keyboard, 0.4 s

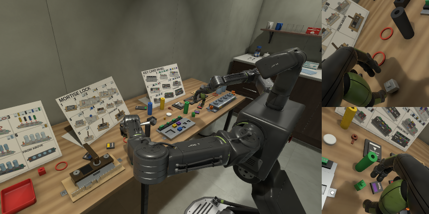R 305 568 1070, 0 100 -1, -50 1 87, 45, tips 15 17 124, 24 77 125, 6 77 125, -10 40 66, -21 39 59. L -112 620 701, 0 100 1, 30 0 -95, 34, tips 15 -23 124, 24 -71 125, 6 -72 125, -10 -40 66, -22 -39 60. Base. Camera 703, 3 50 87, 100 -7 0

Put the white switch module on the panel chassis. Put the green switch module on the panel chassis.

R> a6 f43 w29 e22
